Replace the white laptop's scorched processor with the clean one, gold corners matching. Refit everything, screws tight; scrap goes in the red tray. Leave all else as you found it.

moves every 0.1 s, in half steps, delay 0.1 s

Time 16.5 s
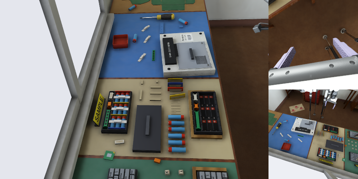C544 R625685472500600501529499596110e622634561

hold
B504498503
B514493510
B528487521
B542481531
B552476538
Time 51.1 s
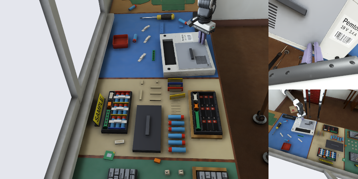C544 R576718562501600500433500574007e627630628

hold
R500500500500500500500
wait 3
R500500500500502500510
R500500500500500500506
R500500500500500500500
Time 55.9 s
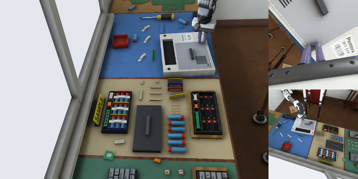C544 R576718562500600500407500536009e634660629

hold
hold
hold
R500500500500482500500
R500500500500436500500
R500500500500394500500
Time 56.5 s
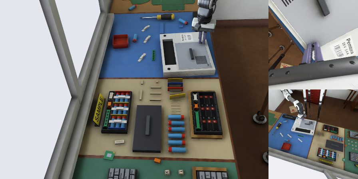C544 R576718562500600500402500520008e634658630

R500500500500372500500
R500500500501370498500e492468503
R500500500503368500500
R500500500502368501500
R500500500500368500500
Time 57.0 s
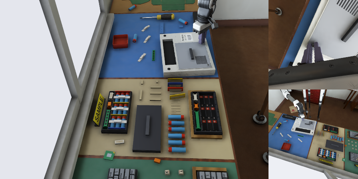C544 R576718562500600500439500421008e632650630

R500500500500370500500e496474502
R500500500500370500500
R498500499502370501500
R498500499502368501500
R498500499502368501500e494482498
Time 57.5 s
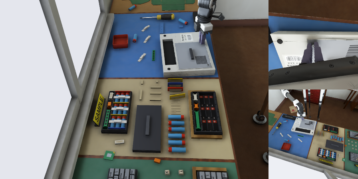C544 R576718562500600500544500410008e631643630

R500500500502368501500
R500500500502370501500
R498500499501370498500
R498500499501368498500e491484498
R498500499500368500500
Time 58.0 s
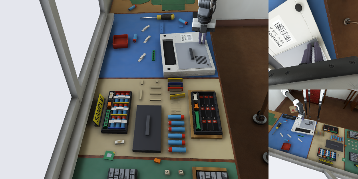C544 R576718562501600500600499501008e629637630

R498500499500368500500
R498500499502370501500
R498500499502370501500e495488496
R498500499500370500500
R498500499500368500500
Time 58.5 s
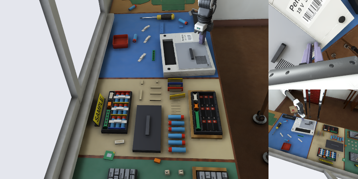C544 R576718562500600500543500590008e628633629

R498500499500368500500
R498498499500368500500e497488497
R498498499500368500500
R498496499502388501500
R498496499502434501500
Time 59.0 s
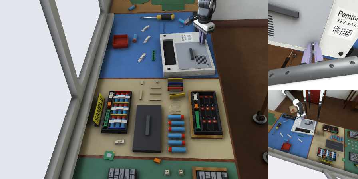C544 R576718562500600500440500580008e627630628

hold
hold
R498496499499500502500
hold
hold
R500500500500500500500
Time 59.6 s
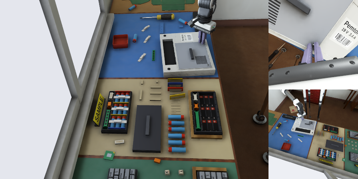C544 R576718562500600500431500572008e627629628

hold
hold
hold
R500500500500500500510
R500500500500500500505
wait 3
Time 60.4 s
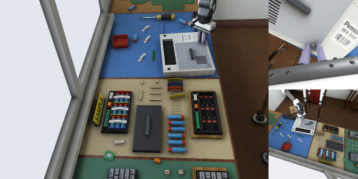C544 R576718562500600500431500572014e627629628

hold
hold
R500498500500532500500
R498496499500582500500
R498496499497618500500
R498500499497628500500
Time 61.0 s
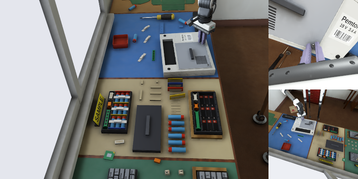C544 R576718562500600501460500592013e627630628

R500500500500630500500
R500500500500632500500e500520500
R500500500500632500500
R500502500497632500500
R500500500499630502500
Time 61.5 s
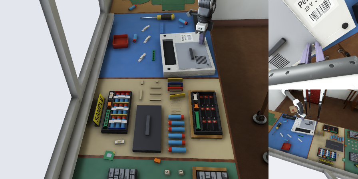C544 R576718562500600500565500576013e628634629

R500500500499630502500
R500500500500630500500
R500502500498632499500
R500502500498632499500e505524504
R500500500499630502500
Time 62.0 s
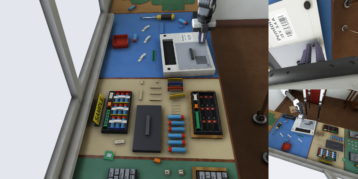C544 R575718562500600500597500475013e629638630

R500500500500630500500
R500500500500630500500
R500500500500632500500
R500500500499632502500
R500502500499632502500e510532504
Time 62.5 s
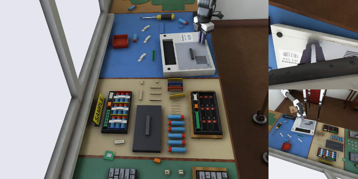C544 R575718562500600500520500402013e630642630

R500502500500630500500
R500502500498630499500
R500500500498630499500
R502500501500632500500
R500500500500632500500
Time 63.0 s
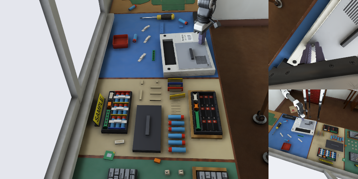C544 R575718562500600500420500440013e632650630

R500500500500630500500
R500500500500630500500
R502500501500600500500e508534497
R500500500500552500500
hold
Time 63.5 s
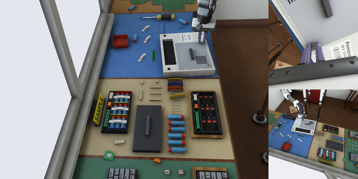C544 R576718562500600500406500534013e634657630

hold
hold
R501500498500500500487
hold
hold
hold
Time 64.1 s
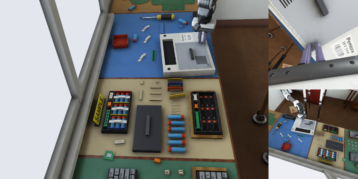C544 R575718562500600500407500536008e633657630

hold
hold
R500500500500488500500
R500500500500444500500
R500500500500400500500
R500500500500376500500
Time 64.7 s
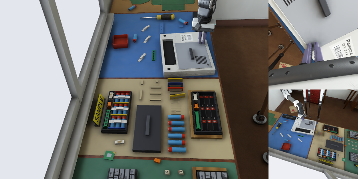C544 R576718562500600500401500513008e633654630

R500500500500370500500
R500500500500368500500
R500500500502368501500e494474500
R500500500502370501500
R498500499502370501500
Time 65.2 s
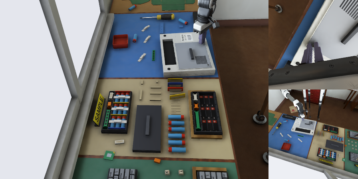C544 R576718562500600500444500417008e631646630

R498500499500368500500e494474500
R498500499500368500500
R498500499500368500500
R498500499502370501500
R498500499502370501500e494484498
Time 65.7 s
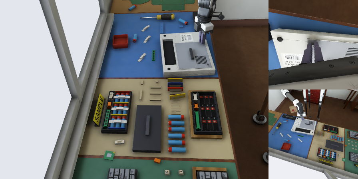C544 R576718562500600500551500414008e630639630

R498500499500368500500
R500500497500368500500
R500500497500368500500
R500500497500370500500e494486495
R500500497500370500500
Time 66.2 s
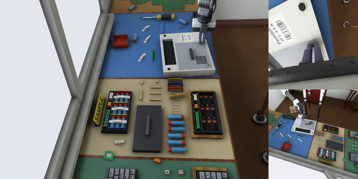C544 R576718562500600500600500508008e629635629

R500500497500368500500
R500500497500368500500
R500500497500368500500
R500500497500370500500
R500500497503368500500
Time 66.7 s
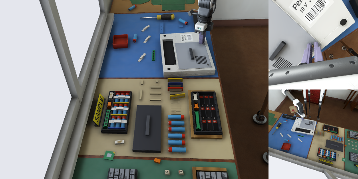C544 R576718562500600500536500593008e628631629

R500500497503368500500e493492496
R500498497500368500500
R500496497500380500500
R500496497500424500500
hold
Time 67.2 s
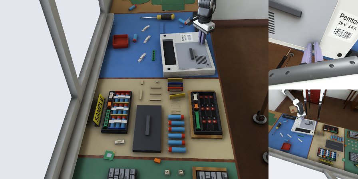C544 R576718562500600500435500576008e627628628

hold
R500500500500500500500
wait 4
R500500500500500500510
R500500500500500500505
hold
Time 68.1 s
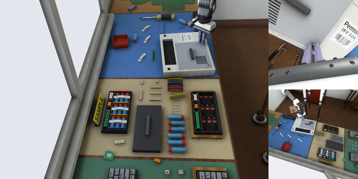C544 R576718562500600500431500572008e627628628

hold
hold
hold
R500498500500522500500
R501498498499570502500
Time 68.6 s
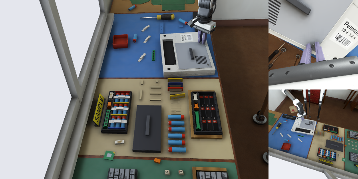C544 R576718562500600500432500573013e627628628

R500498497499610502500
R500498500497628500500
R499500502498630499500
R500500500498632499500
R498500499500630500500
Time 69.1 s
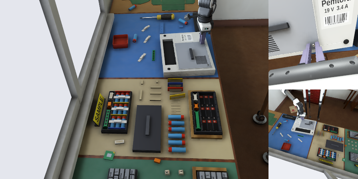C544 R576718562500600500520500598013e627630628

R500500500499630502500e506516505
R500500500499630502500
R501502498497632500500
R500502500498632499500
R500500500498632499500
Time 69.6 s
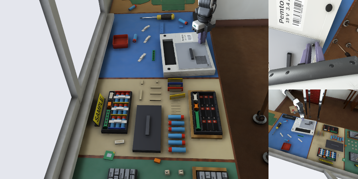C544 R576718561500600500597500525013e628634629

R500500500500630500500
R500500500500630500500
R500500500500630500500
R500500500500632500500
R500500500499632502500
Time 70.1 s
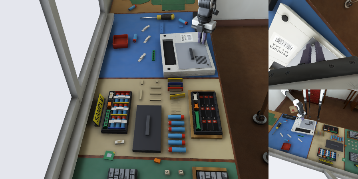C544 R576718562500600500564500424013e629637630

R500502500499630502500
R502502501498630499500e509526505
R502500501498630499500
R500500500500632500500
R500498500500632500500
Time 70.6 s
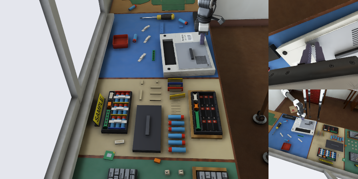C544 R576718562500600500459500409013e631642630

R500502500500632500500e506532500
R500502500500630500500
R498502499499630502500
R500502500499630502500
R500500500498608499500
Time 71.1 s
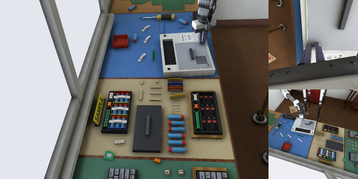C544 R575718561499600500400499497013e632650630

R502500501498562499500
R500500500
hold
hold
R500500500500500500487
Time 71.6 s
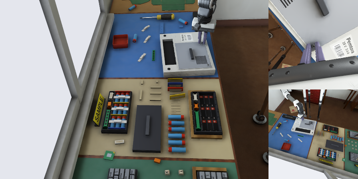C544 R576718561500600500406500535013e633652630

hold
hold
hold
hold
hold
R500500500500476500500
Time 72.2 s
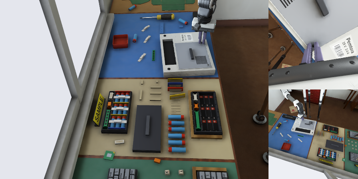C544 R576718562500600500406500535008e633652630

R500500500501430498500
R500500500503390500500
R500500500502372501500
R500500500500368500500e496476502
R500500500500368500500
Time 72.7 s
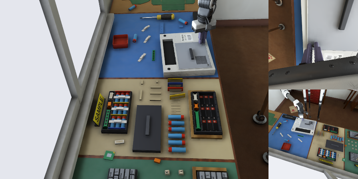C544 R576718562500600500412500452008e631646630

R500500500502370501500
R498500499502370501500
R498500499502368501500
R498500499500368500500e494480498
R498500499500368500500
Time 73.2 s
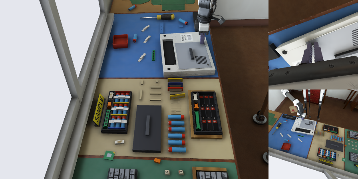C544 R576718562500600500505500400008e630639630

R498500499500370500500
R498500499502370501500e497488500
R498500499502370501500
R500500497500368500500
R500500497500368500500e495484496
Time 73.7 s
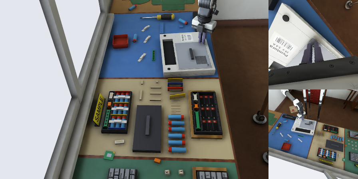C544 R576718562500600500592500461008e629635629

R500500497500368500500
R500500497500368500500
R500500497500368500500e495488496
R500500497500370500500
R500500497500370500500
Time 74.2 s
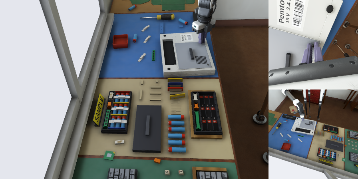C544 R576718562500600500575500566008e628631629

R500500497501368498500e496490499
R500500497501368498500
R501500498500370500500
R501498498500370500500e498490496
R501496498500368500500
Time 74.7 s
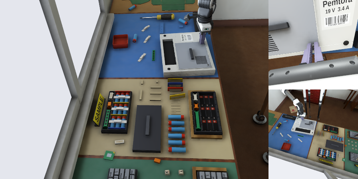C544 R576718562500600500473500596008e627628628

R501496498501390498500
R501496498500438500500
hold
hold
hold
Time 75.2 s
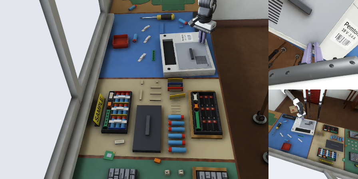C544 R576717561500600500430500572007e627627628

R499490502500502500500
R495480503500506500500
R483478517500524500500
R468486531500544500500
R459494538500570500500
R457498540500588500500
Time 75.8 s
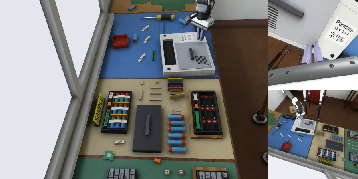C544 R572714565500600500446500584007e628625628

R459500538500596500500
R459502538500598500500
R459502538500598500500
R459500538500600500500
R459500538499598502500
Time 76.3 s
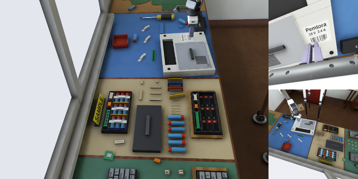C544 R561714575500600500526500596007e627626628

R459500538499598502500
R460502537500598500500
R460500537500600500500
R459500538500600500500
R457500540500600500500
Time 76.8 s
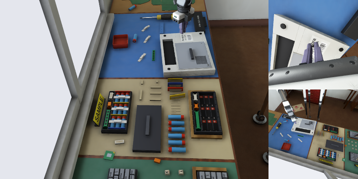C544 R551714585500600500590500543007e624627626

R459500538500598500500
R460500537500598500500
R459502538500598500500
R459502538502598501500
R459502538502598501500
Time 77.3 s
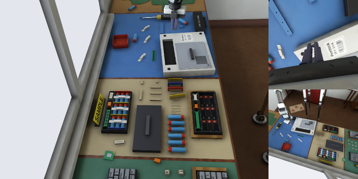C544 R540714594500600500592500461007e619628623

R459500538500600500500
R459502538500600500500
R460506537500598500500
R463514534500592500500
R467524532500582500500
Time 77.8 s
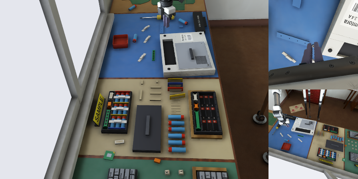C544 R530714604500600500531500405007e613630619

R478536523501560498500
R487544512503540500500
R495538503502520501500
R499524502
R500510500
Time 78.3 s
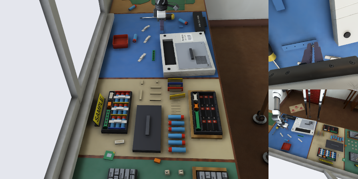C544 R526723608500600500492500400007e610635617

R500504500500500500500
hold
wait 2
R500500503
R499502507
hold
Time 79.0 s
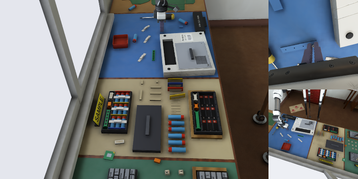C544 R526724608500600500491500400007e610635617

hold
hold
hold
R499502502
R500504500
R503508500
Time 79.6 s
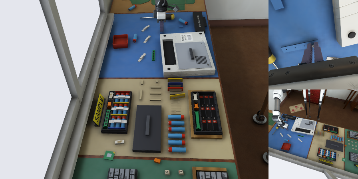C544 R525724609500600500491500400007e609636617

R503508500
R503510500
R501512498
R501514498
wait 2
R501512498
R501508498
R500504500
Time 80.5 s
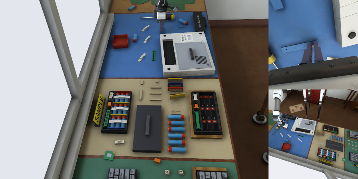C544 R525724609500600500491500400008e609636617

R500500500
R500498500
hold
hold
R500498500
